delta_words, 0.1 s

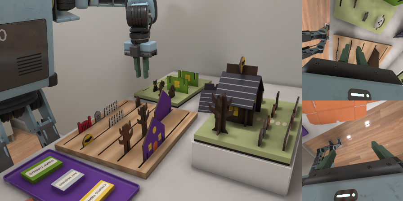R -647 178 353, 0 100 0, -67 0 -74, 110. L -48 303 948, 0 100 0, 86 0 -50, 22. Base. Camera 1235, -2 40 92, 100 5 0

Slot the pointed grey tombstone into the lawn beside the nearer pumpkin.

R right 0 L left 17 down 24 near 29 tipnear 1 ccw 1 B500500500
